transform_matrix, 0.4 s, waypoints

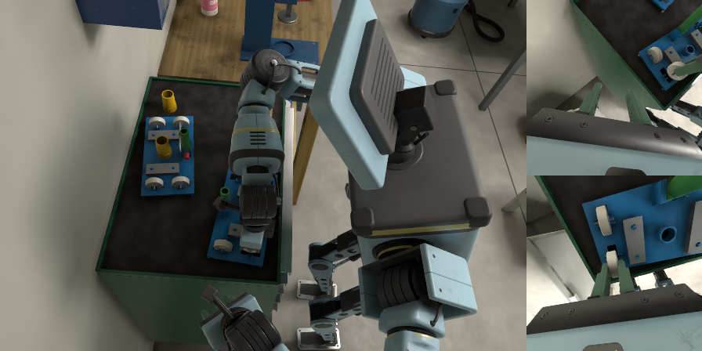R 358 106 80, 1 0 -100, -12 -99 0, 15. L 425 282 124, 36 -44 -82, -79 -61 -2, 44. Base. Camera 381 518 1023, -4 -54 -84, -100 -4 7
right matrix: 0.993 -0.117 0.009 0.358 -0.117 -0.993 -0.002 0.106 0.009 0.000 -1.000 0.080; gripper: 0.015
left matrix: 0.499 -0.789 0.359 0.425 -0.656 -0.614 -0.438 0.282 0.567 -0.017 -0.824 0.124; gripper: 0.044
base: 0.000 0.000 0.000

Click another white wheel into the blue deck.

right matrix: 0.992 -0.125 0.009 0.359 -0.125 -0.992 -0.002 0.105 0.009 0.001 -1.000 0.061; gripper: 0.001
left matrix: 0.499 -0.789 0.359 0.424 -0.656 -0.614 -0.439 0.282 0.567 -0.017 -0.824 0.124
